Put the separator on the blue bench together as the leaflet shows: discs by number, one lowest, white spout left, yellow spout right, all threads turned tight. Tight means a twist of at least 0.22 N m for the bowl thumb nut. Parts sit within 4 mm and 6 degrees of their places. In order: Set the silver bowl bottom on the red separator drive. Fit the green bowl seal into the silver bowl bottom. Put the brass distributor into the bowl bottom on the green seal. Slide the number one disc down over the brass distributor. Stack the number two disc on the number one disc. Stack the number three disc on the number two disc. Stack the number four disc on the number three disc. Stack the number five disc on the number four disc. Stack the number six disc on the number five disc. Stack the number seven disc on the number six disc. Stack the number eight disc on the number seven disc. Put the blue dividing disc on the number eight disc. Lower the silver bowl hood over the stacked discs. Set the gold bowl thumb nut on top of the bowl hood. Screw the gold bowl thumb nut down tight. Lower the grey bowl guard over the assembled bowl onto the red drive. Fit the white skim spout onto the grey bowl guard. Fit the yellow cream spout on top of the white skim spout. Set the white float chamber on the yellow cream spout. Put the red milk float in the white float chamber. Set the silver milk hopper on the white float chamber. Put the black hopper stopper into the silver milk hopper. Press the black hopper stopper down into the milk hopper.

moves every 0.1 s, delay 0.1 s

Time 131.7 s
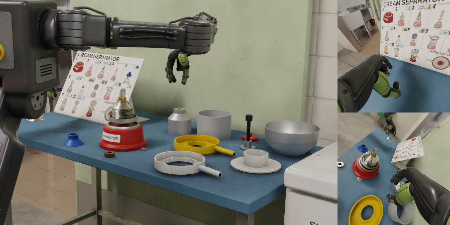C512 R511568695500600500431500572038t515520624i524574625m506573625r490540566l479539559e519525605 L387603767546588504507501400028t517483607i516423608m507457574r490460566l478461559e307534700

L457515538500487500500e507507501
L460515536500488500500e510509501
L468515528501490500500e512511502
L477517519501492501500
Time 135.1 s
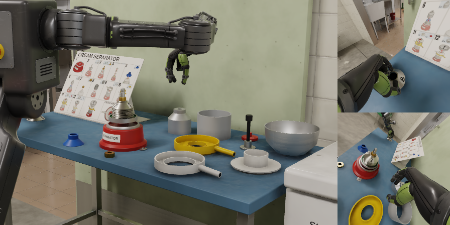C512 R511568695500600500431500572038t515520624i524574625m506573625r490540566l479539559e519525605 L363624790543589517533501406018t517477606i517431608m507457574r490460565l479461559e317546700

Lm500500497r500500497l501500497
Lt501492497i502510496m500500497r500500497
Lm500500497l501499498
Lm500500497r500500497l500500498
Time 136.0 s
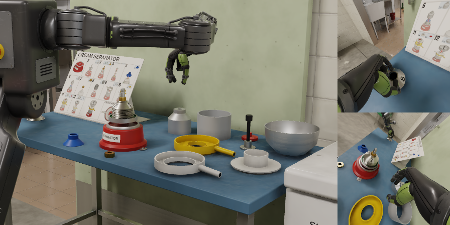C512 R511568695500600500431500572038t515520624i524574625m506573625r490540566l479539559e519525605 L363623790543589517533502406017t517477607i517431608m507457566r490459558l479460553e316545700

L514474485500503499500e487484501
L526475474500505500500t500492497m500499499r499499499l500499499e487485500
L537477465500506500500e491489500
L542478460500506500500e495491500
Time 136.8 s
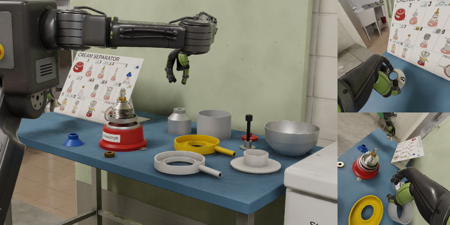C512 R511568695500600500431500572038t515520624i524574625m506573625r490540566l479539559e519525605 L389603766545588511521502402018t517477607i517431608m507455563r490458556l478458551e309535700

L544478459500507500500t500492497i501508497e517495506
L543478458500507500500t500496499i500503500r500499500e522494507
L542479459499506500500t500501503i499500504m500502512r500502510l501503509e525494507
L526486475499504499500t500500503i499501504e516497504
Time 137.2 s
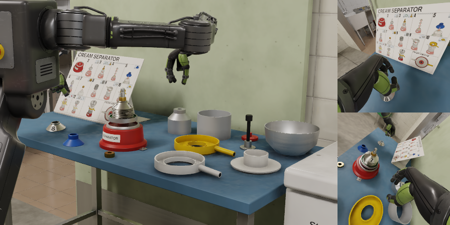C512 R511568695500600500431500572038t515520624i524574625m506573625r490540566l479539559e519525605 L408594748546589507511502401004t517468604i519442604m507455562r490457556l478458551e316533703

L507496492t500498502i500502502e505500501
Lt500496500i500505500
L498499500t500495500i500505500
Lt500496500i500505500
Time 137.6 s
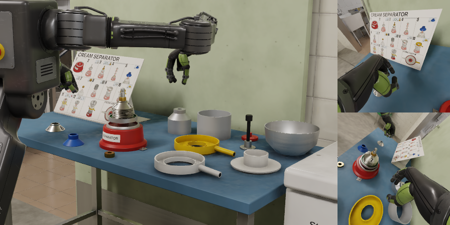C512 R511568695500600500431500572038t515520624i524574625m506573625r490540566l479539559e519525606 L416591742547588505508501400001t517466607i519444608m507457574r490459566l478461560e320532704

Lt500497500i500504500
L499498499t500504500i499493500
L499494499t499517499i497479499
L497491500500502500500t498518500i497477499
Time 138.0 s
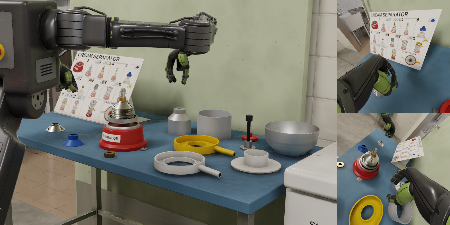C512 R511568695500600500431500572038t515520624i524574625m506573625r490540566l479539559e519525605 L416591742547588504507501400000t517463607i519447608m507457574r490459566l478461560e320532704

L491498502500504500500t499514500
L484510503500505500500t499506500
L475524505500506500500
L468532508500508500500t500501500e475510491
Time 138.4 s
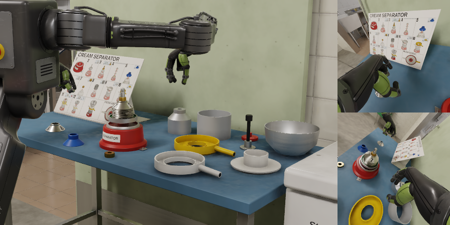C512 R511568695500600500431500572038t515520624i524574625m506573625r490540566l479539559e519525605 L412591742547588502502501400026t516482607i516424607m507457574r490459566l479461560e316532703

L465537509500509500500e475510490
L465538508500510499500e478510490
L471536506500509499500e485509492
L480531504500507500500
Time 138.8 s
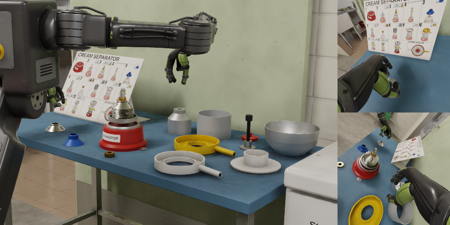C512 R511568695500600500431500572038t515520624i524574625m506573625r490540566l479539559e519525605 L398607746547588495489501401027t516483607i516424607m507457574r490459566l479461560e306536699

L489523502500504500500
L496515500
L499507499
hold
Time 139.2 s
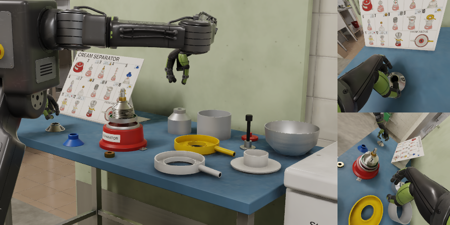C512 R511568695500600500431500572038t515520624i524574625m506573625r490540566l479539559e519525605 L393618747546588492482501402027t516483607i516424607m507457574r490459566l479461560e304540697

L500499500
hold
hold
L499499499
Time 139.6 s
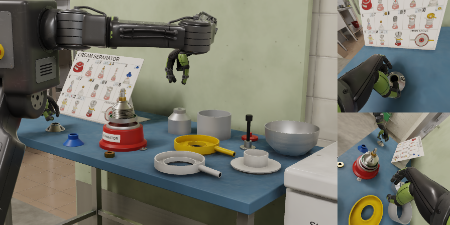C512 R511568695500600500431500572038t515520624i524574625m506573625r490540566l479539559e519525605 L393619747546588492482501402027t516483607i516424607m507457574r490459566l479461560e305541697

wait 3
L498500500
hold
hold
L499499499
hold
L499501499
L500507499
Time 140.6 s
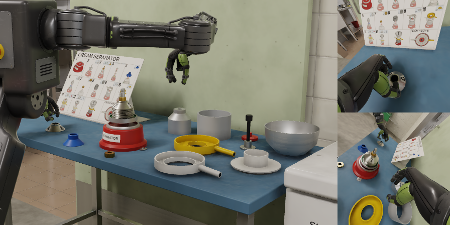C512 R511568695500600500431500572038t515520624i524574625m506573625r490540566l479539559e519525605 L393619747546588492482501402027t516483607i516424607m507457574r490459566l479461560e305541697

L500512499
L500512499
L499509499
L499504499
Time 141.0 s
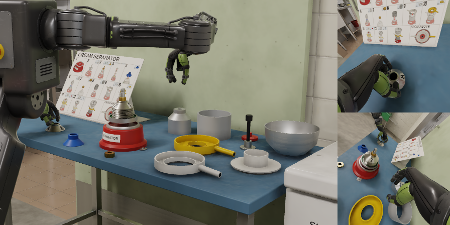C512 R511568695500600500431500572038t515520624i524574625m506573625r490540566l479539559e519525605 L393624747546588492482500402027t516483607i516424607m507457574r490459566l479461560e306544697

L499500499
hold
Lt501495499i501505500
hold
Lt501496500i501505500
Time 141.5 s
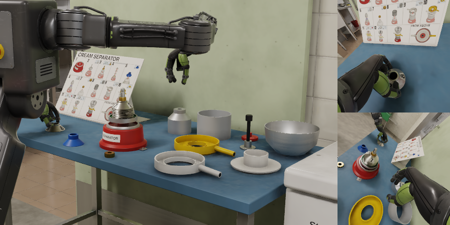C512 R511568695500600500431500572038t515520624i524574625m506573625r490540566l479539559e519525605 L393625747546588492482501402025t516482607i516425607m507457574r490459566l479461560e306545696

Lt500498500i500505500
Li500505500
Lt500501500i500505500
Li500501500
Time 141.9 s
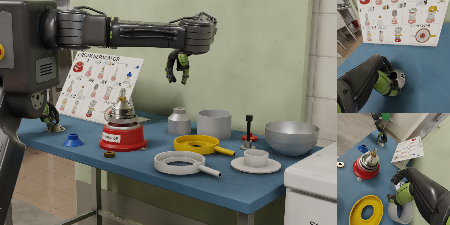C512 R511568695500600500431500572038t515520624i524574625m506573625r490540566l479539559e519525605 L393625747546588492482501402018t517477606i517432608m507457574r490459566l479461560e306545697

Lt500497499i500502499m500500499l500500499
Lt500494499i501504498m500500497r500500497l501500497
Lt500491498i501508497
Lm500500497r500500497l501499497
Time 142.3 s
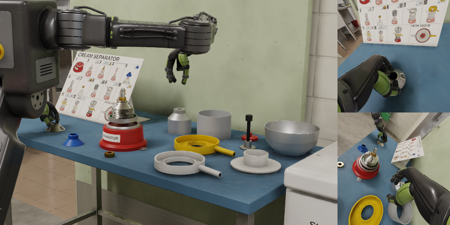C512 R511568695500600500431500572038t515520624i524574625m506573625r490540566l479539559e519525605 L393625747546588492482501402017t517477606i517432608m507457573r490459565l479461559e306545697

Li502510496m500500497r500500497l501500497
Lm500500497l500500498
Lm500500497r500500497l500500498
hold
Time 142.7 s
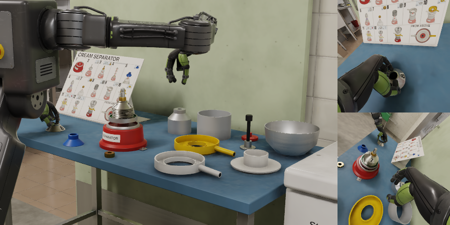C512 R511568695500600500431500572038t515520624i524574625m506573625r490540566l479539559e519525605 L393624747546588492482501402017t517477607i517432608m507457569r490460561l479461555e306545697

L499496499t500492497m500500497r500499497l500499498
L499489499
L501476499501501500500m500500497r500499498l500499498
L504462496500502501500e496472506
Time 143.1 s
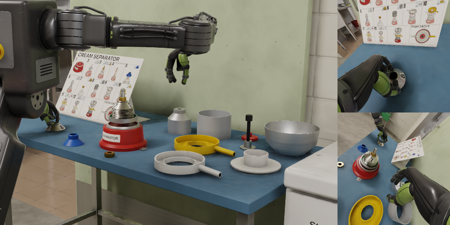C512 R511568695500600500431500572038t515520624i524574625m506573625r490540566l479539559e519525605 L393623747546588492482501402017t517477607i518432608m507457566r490459558l478460553e306544697

L514456488500503500500e501470508
L530459477500504500500i501509496m500499499r500499499l500499499
L541466469500504500500
L546467467500504500500
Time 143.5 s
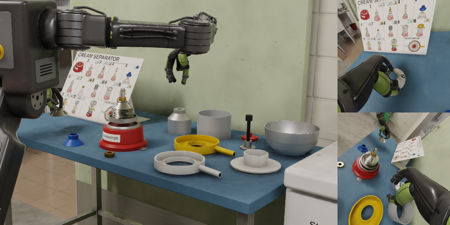C512 R511568695500600500431500572038t515520624i524574625m506573625r490540566l479539559e519525605 L400606742546588491478501402017t517477607i518432608m507456564r490458557l478459551e306534699

L546467467500505500500e529488511
L545468467500505500500e534484511
L545468466500504500500e538484510
L544468467500504500500
